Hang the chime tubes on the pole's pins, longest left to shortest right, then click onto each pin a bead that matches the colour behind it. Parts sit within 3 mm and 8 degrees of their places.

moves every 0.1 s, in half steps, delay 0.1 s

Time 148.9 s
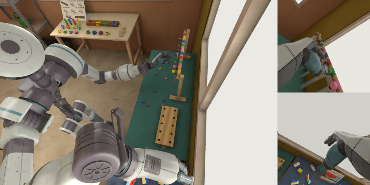C557 R501626259501600500597499474119t521486652i530630654m506630655e393632214 L542731473596499473473500404018t520469653i523416655m509446592e375764468

L511504497t503499501
L495502502
L493502501
hold
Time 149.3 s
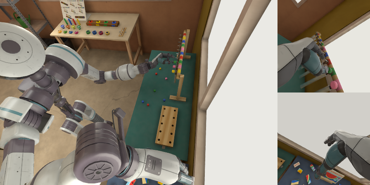C557 R502627259500600500596500474119t521486652i530630654m506630655e393632214 L542731473596500472472500404017t521468653i523416655m509446592e374764468

L498498499500498500500
Lt499500500
hold
L492504502501500503500t499502500i500498500e490494518
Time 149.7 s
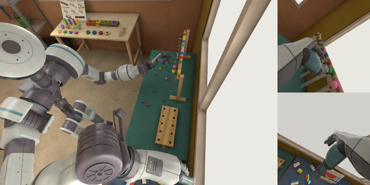C557 R502627258500600500596500474119t521486652i530630654m506630655e393632214 L541731472596500473473500404017t522468654i523416655m509446593e374765467

L474506502505502507500e472486539
L453518490512506516500e450470566
L436534472520512527500e438452594
L428550452526516537500e439436608
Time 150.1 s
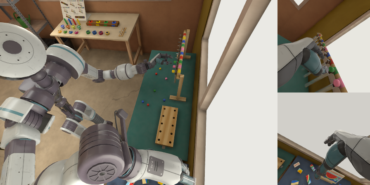C557 R503627258500600500596500474119t521486652i530630654m506630655e393633214 L537734472596506472472502404020t521470654i523414655m509446593e368762474

L427570438529518543500e452428608
L433576427532520545500e475426600
L437582423533522548500e497428589
L441584420533522548500e519436574
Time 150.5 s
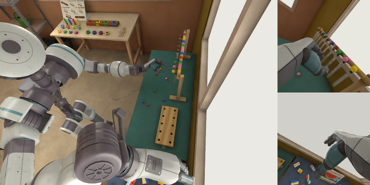C557 R502626259501600500596499474119t521486652i530630654m506630655e393632214 L522747460587537466460511409020t521470654i523414655m509446593e358749493

L447582417532520547500e539448558
L448584415532520547500e554462539
L447586414532520547500e562478520
L447584414533520548500e567494502
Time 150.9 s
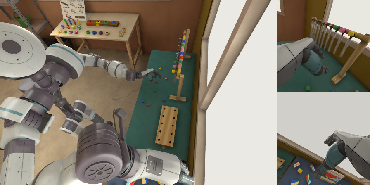C557 R502627259500600500596500474119t521486652i530630654m506630655e393632214 L510765444566568468445515418020t521470654i523414655m509446593e364740504

L446584411533520548500e571508486
L444580410532520549500e572522468
L440578410531520548500e569532453
L443574417530520546500
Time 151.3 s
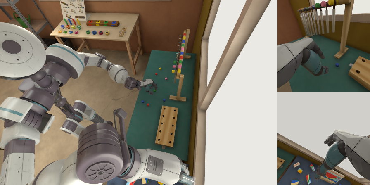C557 R502627259500600500596500474119t521486652i530630654m506630655e393632214 L497783427537591479430512429020t521470654i523414655m509446593e376742502

L449576427529518543500
L464566441524514536500
L477554458517510527500
L487534477511508517500
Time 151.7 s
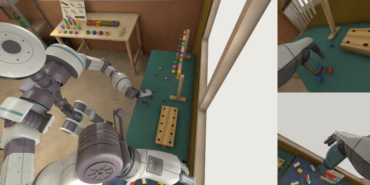C557 R502627259500600500596500474119t521486652i530630654m506630655e393632214 L486798413508600495420503440020t521470654i523414655m509446593e387750490

hold
L498502499
hold
hold
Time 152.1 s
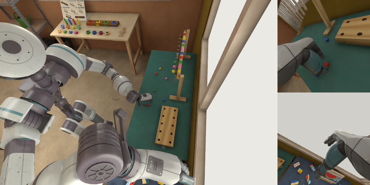C557 R502627259500600500596500474119t521486652i530630654m506630655e393632214 L484803411500600500418500443020t521470654i523414655m509446593e390752486

hold
hold
L499512502t500495500i500503500e500498504
L495524504t500493500i500505500e495498504
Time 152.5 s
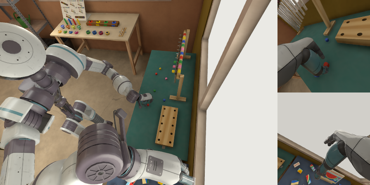C557 R502627259500600500596500474119t521486652i530630654m506630655e393632214 L484802411500600500418500443020t521470654i523414655m509446593e390751486

L495530504e493500501
L498524504t500494500i500505500e494502499
L500516500t500495500i501505500
Lt500495500i501505500
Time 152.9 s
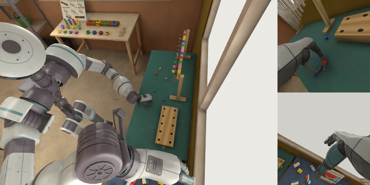C557 R502627259500600500596500474119t521486652i530630654m506630655e393632214 L483808411500600500418500443009t521462654i523420655m509446593e389751487

Lt500497500i500501500
Lt500496498i500503499
Lt501492497i501508498m500500497
L499496502t501490497i501511497m500501496
